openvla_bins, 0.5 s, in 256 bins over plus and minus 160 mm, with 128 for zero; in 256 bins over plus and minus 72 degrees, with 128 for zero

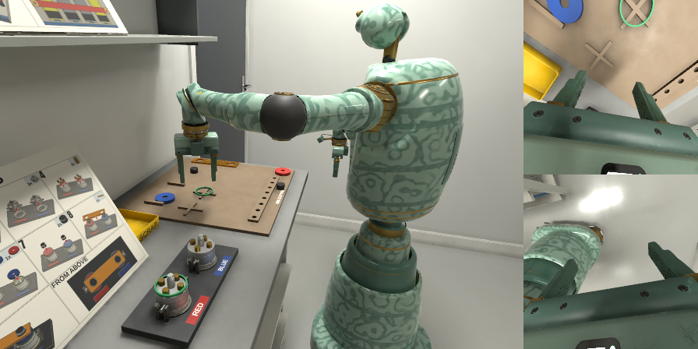R 340 -22 1530, -3 92 39, 22 -38 90, 110. L -175 7 912, -3 92 38, 97 -6 22, 73. Base. Camera 1331, 3 -92 -39

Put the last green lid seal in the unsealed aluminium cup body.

128 128 128 128 128 128 255 124 130 209 129 114 123 169 128 128 128
